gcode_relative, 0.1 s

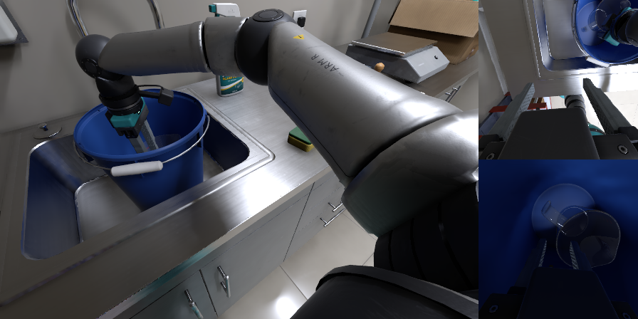R 505 -87 913, 4 -7 -100, 83 -55 8, 39. L 419 93 1193, 0 0 -100, 0 -100 0, 80. Camera 77 -48 1246, 59 -42 -68, -58 -81 0

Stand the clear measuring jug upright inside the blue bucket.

T1 G91 G1 X-1.0 Y-0.2 Z21.9 A0.0 B0.0 C0.0 S78.7
